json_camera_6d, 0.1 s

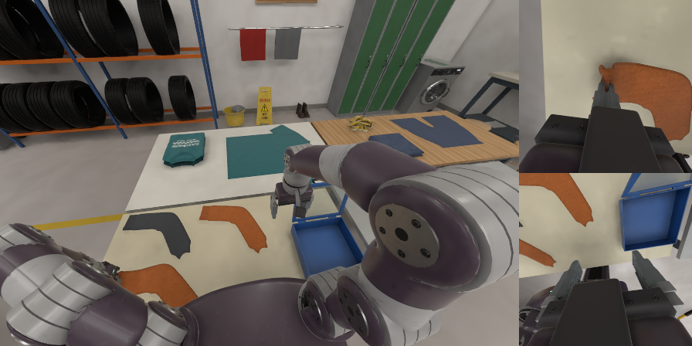R 97 124 566, 0 70 71, 98 -13 12, 94. L -573 440 690, -1 70 72, 96 -20 21, 5. Base. Camera 1652, 0 -70 -71
{"right": {"position": [0.097, 0.124, 0.566], "rotation": [-0.176, -0.699, 0.693, 0.984, -0.125, 0.123], "gripper": 0.094}, "left": {"position": [-0.573, 0.440, 0.690], "rotation": [-0.289, -0.688, 0.665, 0.957, -0.201, 0.208], "gripper": 0.005}, "base": [0.000, 0.000, 0.000]}

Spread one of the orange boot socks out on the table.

{"right": {"position": [0.098, 0.124, 0.566], "rotation": [-0.176, -0.699, 0.693, 0.984, -0.123, 0.125], "gripper": 0.094}, "left": {"position": [-0.568, 0.401, 0.654], "rotation": [-0.281, -0.695, 0.662, 0.960, -0.197, 0.200], "gripper": 0.005}, "base": [0.000, 0.000, 0.000]}
